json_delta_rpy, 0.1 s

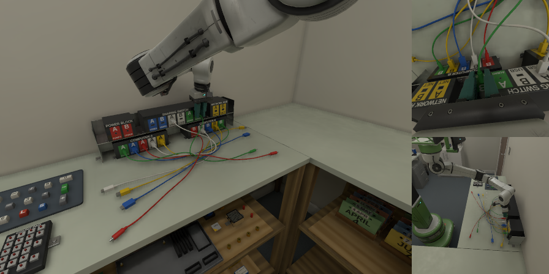R 903 -148 126, 21 0 -98, 0 100 0, 20. Base. Camera 167 245 419, 78 -44 -45, -51 -86 -3

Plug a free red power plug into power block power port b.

{"arm": {"position": {"x": -7.4, "y": 0.0, "z": 10.7}}}
